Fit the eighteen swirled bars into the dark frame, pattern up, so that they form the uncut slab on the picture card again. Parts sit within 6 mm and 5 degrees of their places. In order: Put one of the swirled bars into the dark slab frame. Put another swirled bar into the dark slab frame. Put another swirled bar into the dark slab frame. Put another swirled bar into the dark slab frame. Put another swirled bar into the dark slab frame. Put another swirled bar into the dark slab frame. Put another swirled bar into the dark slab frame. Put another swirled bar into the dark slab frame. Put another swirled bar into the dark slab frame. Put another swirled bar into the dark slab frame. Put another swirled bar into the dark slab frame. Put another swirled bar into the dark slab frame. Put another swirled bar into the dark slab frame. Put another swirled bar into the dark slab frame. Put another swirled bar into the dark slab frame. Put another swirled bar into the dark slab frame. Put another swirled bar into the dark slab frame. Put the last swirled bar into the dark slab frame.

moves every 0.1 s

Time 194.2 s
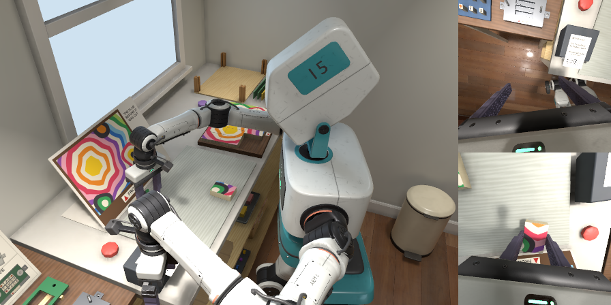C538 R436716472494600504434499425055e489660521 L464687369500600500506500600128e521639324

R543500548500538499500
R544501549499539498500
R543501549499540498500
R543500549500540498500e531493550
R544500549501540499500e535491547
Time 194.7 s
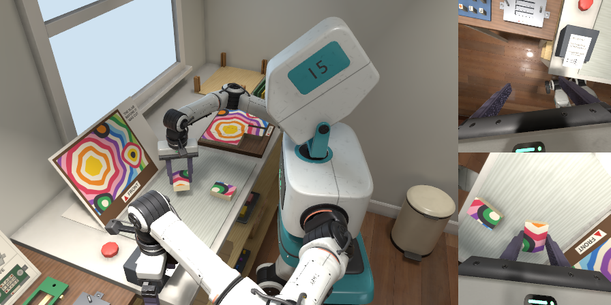C538 R459716499498600506401499489055e502661552 L464687369500600500506500600128e521639324

R544500549500540499500e540497545
R544500549500540499500
R544500548500541498500
R543500548500541499500
R543500548500540499500
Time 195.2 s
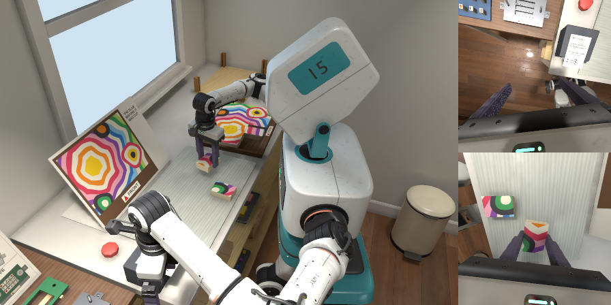C538 R483716526503600505421499561055e528661575 L464687369500600500506500600128e521639324

R543500548500540499500
R543500548500540499500
R543500548500540499500
R543500548500540499500
R542500548500539499500
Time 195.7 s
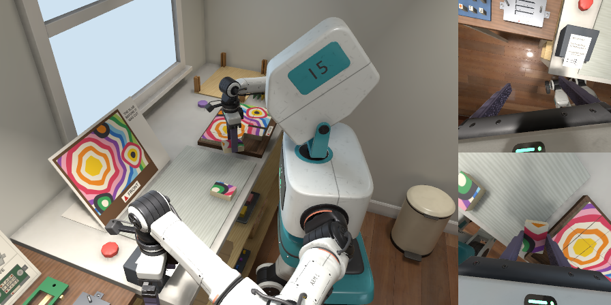C538 R506717552506600500484501599055e564665585 L464687369500600500506500600128e521639324

R539500544501535499500
R535500539501530499500
R528501532501523499500
R522502525500516500500
R515502518500509500500
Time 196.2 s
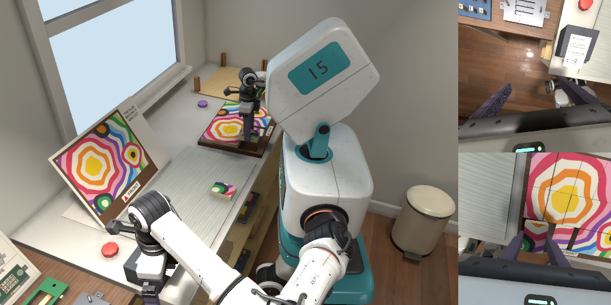C538 R522717570505600497529501596055e589667582 L464687369500600500506500600128e521639324

R509502511501504499500
R504501505
R501500501500500500500
hold
hold
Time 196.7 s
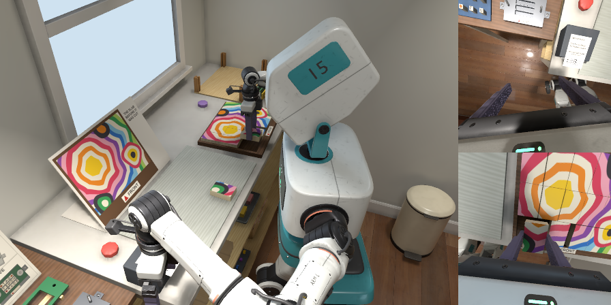C538 R523718572506600498531500595055e592667581 L464687369500600500506500600128e521639324

R499506500
R499513501500501500500
R499515501
R499514500
R500513501
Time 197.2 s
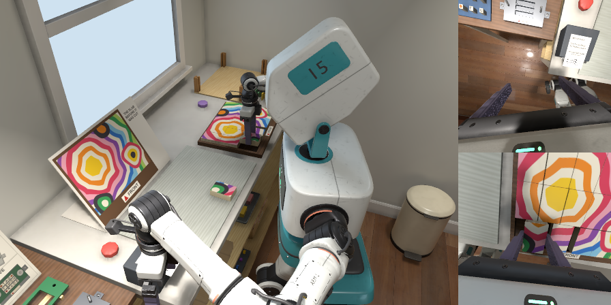C538 R523725572506600498532500595055e593666580 L464687369500600500506500600128e521639324

R501511502
R501507504
R502504506
R502502506
R502501506
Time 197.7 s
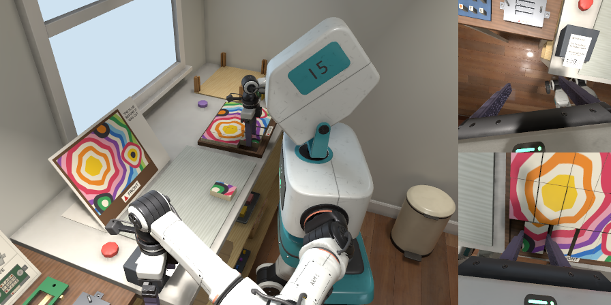C538 R524728575506600498532500595055e594666580 L464687369500600500506500600128e521639324

R501501504
R500501502500500500510
R500500500500500500506
R500500500
hold
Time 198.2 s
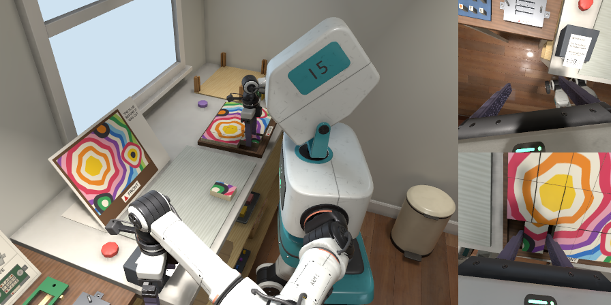C538 R524728576506600498532500595061e595666580 L464687369500600500506500600128e521639324

hold
hold
R500495499
R500489499
R500482499
R499477499
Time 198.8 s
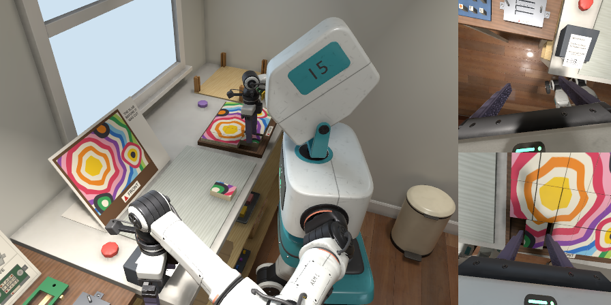C538 R524722575506600498532500595061e594666580 L464687369500600500506500600128e521639324

R496480494
R492487486
R485493474500501500500
R479498463500501501511
R476500454500501501500
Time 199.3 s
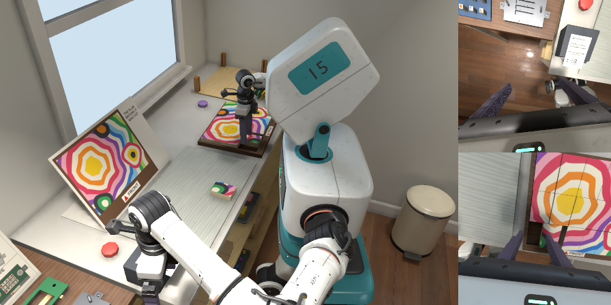C538 R516717562505600498533500594061e586665583 L464687369500600500506500600128e521639324

R475500449501502501500
R475500446500502501500
R477500445500502501500
R479501445500502501500e445495499 Le500500499
R480500444500502502500
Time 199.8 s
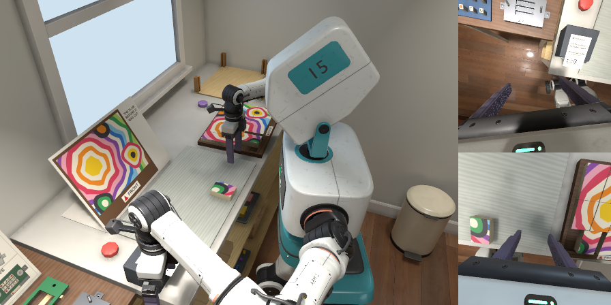C538 R504717532503600500536499593072e557664585 L464687369500600500506500600128e521639324

R481499444500502502500
R483501444499502501500
R485501448499502501500
R488502453499502502500
R491503461
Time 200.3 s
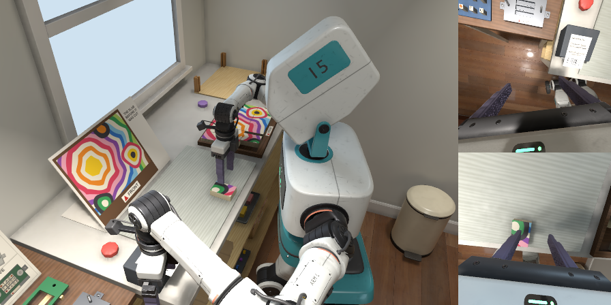C538 R496718504501600500539500592072e526662574 L464687369500600500506500600128e521639324

R493504469500501501500
R496505479
R498505488e491497493
R499502495e497497497
R499500498
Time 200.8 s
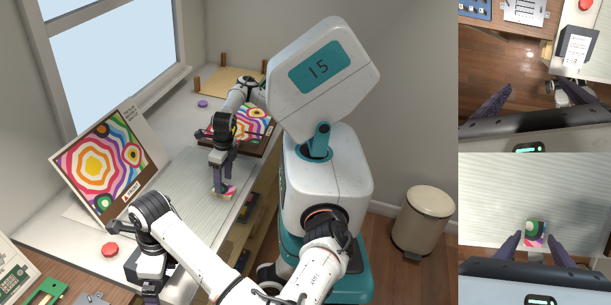C538 R495720496500600500540500592072e516661567 L464687369500600500506500600128e521639324

hold
hold
R501506500
R502512500499501500500
R501511500
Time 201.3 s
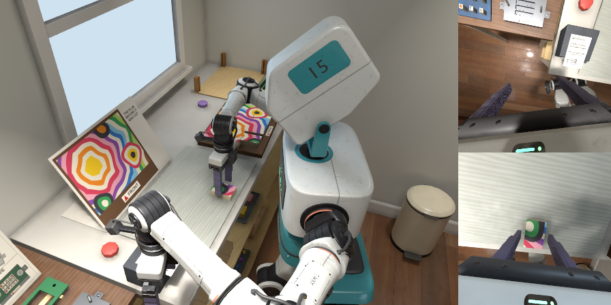C538 R495723496500600499541500591072e516662568 L464687369500600500506500600128e521639324

R500506501
R500505500
R500505500500500500460
R500503500500500500460
R500501500500500500460
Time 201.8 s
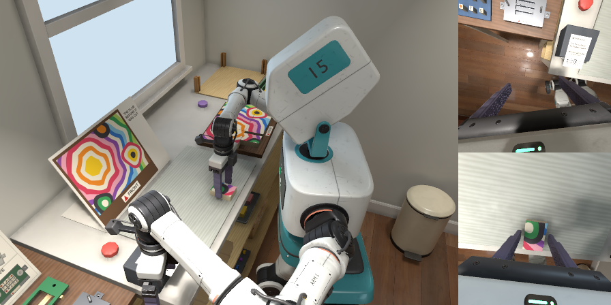C538 R495725496500600499541501591072e517664568 L464687369500600500506500600128e521639324

hold
R500500500500500500460
R500500500500500500490
R500500500500500500490
R500500500500500500490
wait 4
R500494500
R501488500
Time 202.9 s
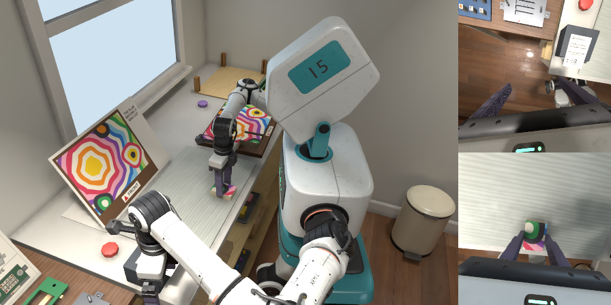C538 R495724496500600499541501591055e517663568 L464687369500600500506500600128e521639324

R500481501
R500477504500499500500
R501479509501494500500
R502485515501487500500
R503492521500478500500
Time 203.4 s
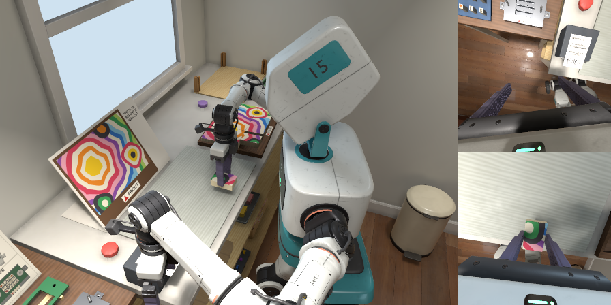C538 R496714499500600500532500595055e519660570 L464687369500600500506500600128e521639324

R504497526500469500500
R505500529500461500500
R506500531500456500500
R507500532501454500500e532503515
R508500531501454500500e532502513
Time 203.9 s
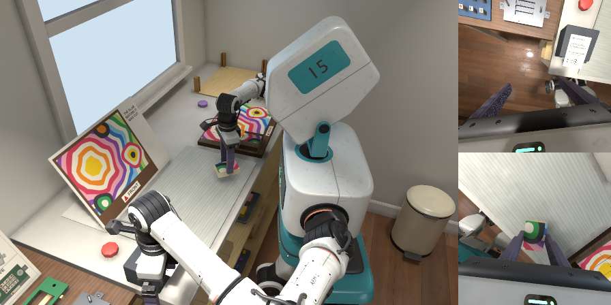C538 R498714515500600500460500592055e535662579 L464687369500600500506500600128e521639324

R509499531501454500500e534502512
R510499531500453499500
R511500531500453499500
R512500530501454500500
R512499530501454501500
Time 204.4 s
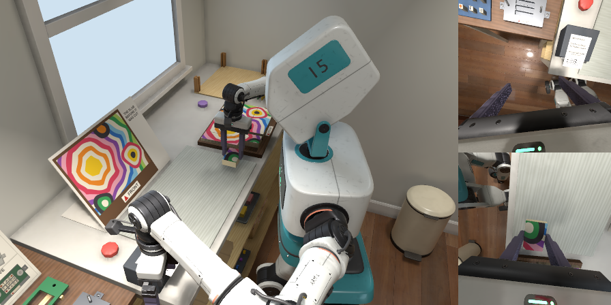C538 R504714532500600500404500528055e555664585 L464687369500600500506500600128e521639324

R513500530500453500500
R514500529500453499500
R515499529501454500500
R515500529501454500500e533501498
R516500528500454500500e531504497
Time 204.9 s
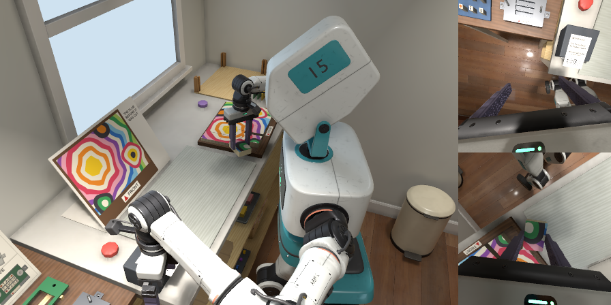C538 R511714549499600500417499444055e576664585 L464687369500600500506500600128e521639324

R515500525500458499500
R514500522501464500500
R512501518501472500500
R510501514501481500500
R507501510500489500500
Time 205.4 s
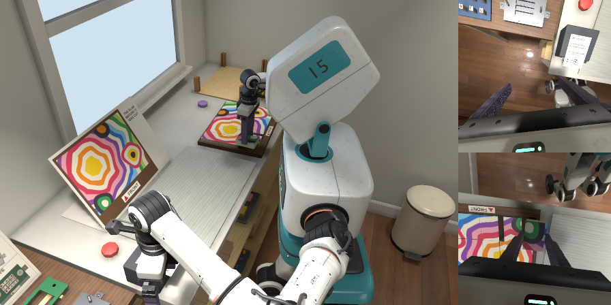C538 R519714560500600500464500407055e588665582 L464687369500600500506500600128e521639324

R504501506500495500500
hold
hold
hold
R500507500
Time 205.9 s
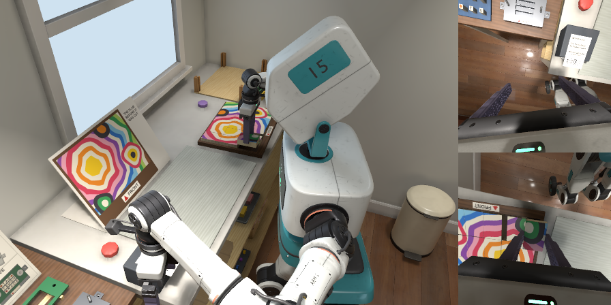C538 R520714561500600500468500405055e590665581 L464687369500600500506500600128e521639324

R500513500501500499500
R500513501
R500509502
R502505506
R503502509
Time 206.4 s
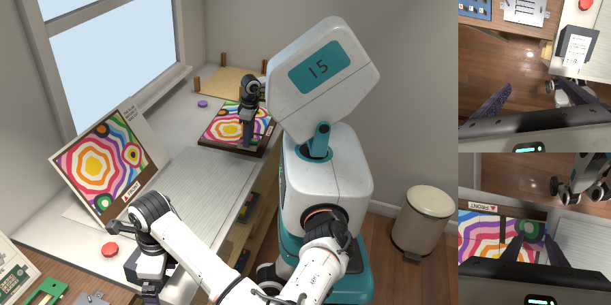C538 R520720563500600501468501405055e591665581 L464687369500600500506500600128e521639324

R503500510
R502500508
R501502504502500499500
R500504500504500499500
R499506498506500498500
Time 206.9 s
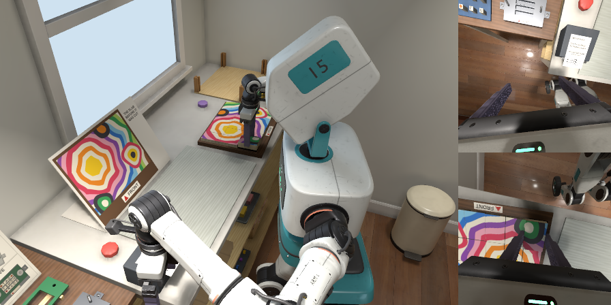C538 R521721566501600503468504405055e592664581 L464687369500600500506500600128e521639324

R499506498506500498500
R499505499504500498500
R500504499
R500503499
R500502500500500500511
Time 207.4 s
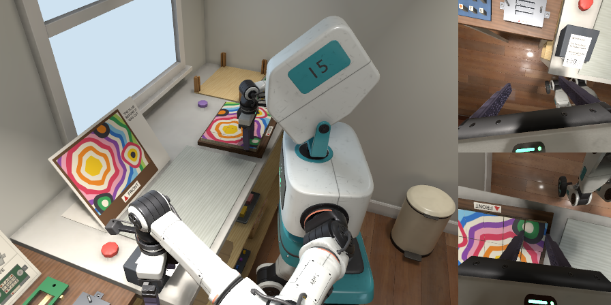C538 R520724565504599509468510406055e589664582 L464687369500600500506500600128e521639324

hold
hold
hold
hold
hold
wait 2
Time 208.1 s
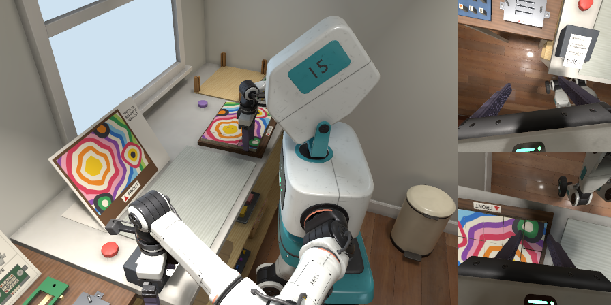C538 R520724565504599510468510406066e589664582 L464687369500600500506500600128e521639324

R500495500
R500489500
R500481500
R500473500499500501534e497505502
R500466499497500501500
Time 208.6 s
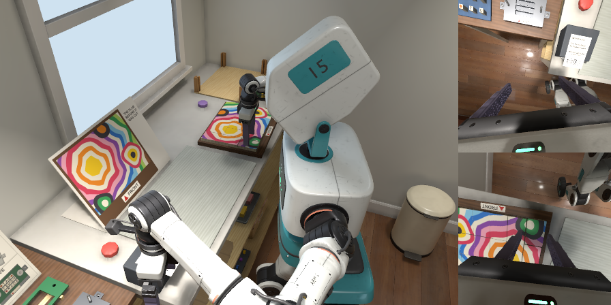C538 R520716565503600509468510406066e588665582 L464687369500600500506500600128e521639324

R500463499496500501500
R499463499496500502500e494494502 Le500501500
R499466498496500502500e495492501
R500475498496500501500e496492500
R500484499497500501500
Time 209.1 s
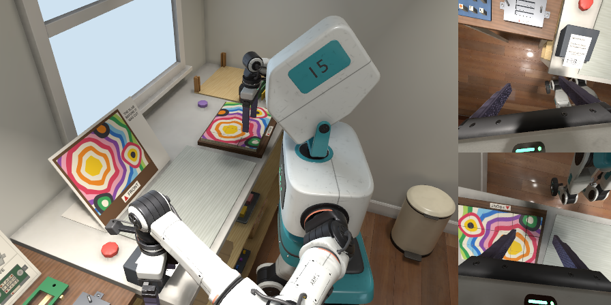C538 R520698564500600501468501405100e586662583 L464687369500600500506500600128e521639324

R500493500
hold
hold
hold
hold
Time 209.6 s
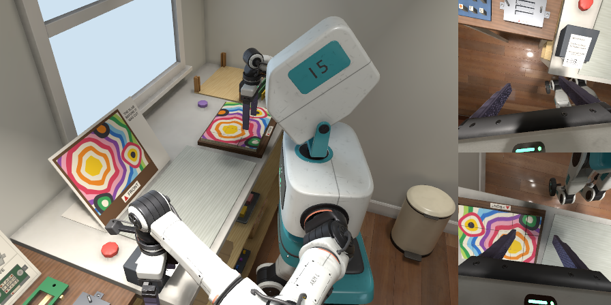C538 R520696564499600500468500405100e585662583 L464687369500600500506500600128e521639324

hold
hold
hold
hold
hold
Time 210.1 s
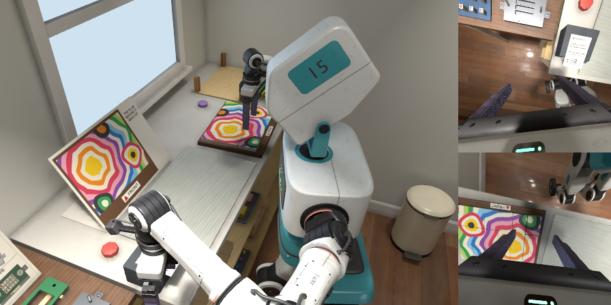C538 R520696564499600500468500405100e585662583 L464687369500600500506500600128e521639324

done
